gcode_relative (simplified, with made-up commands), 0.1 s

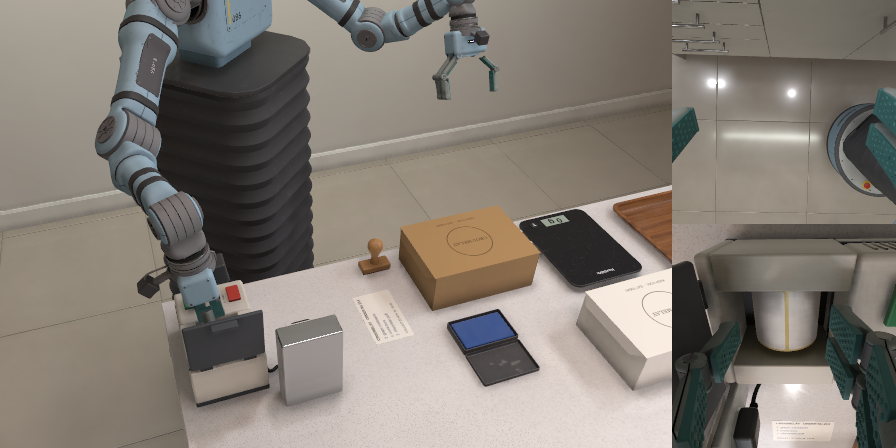R 362 -576 995, 10 7 -99, -69 72 -2, 67. L 541 224 1084, 29 -30 -91, -68 -73 2, 120. Camera 851 -1136 1780, -34 71 -62, 90 44 0

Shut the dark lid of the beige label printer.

T1 G91 G1 X-0.8 Y0.8 Z7.4 A-0.9 B-0.9 C-0.1 S67.0
T2 G91 G1 X0.1 Y0.0 Z0.0
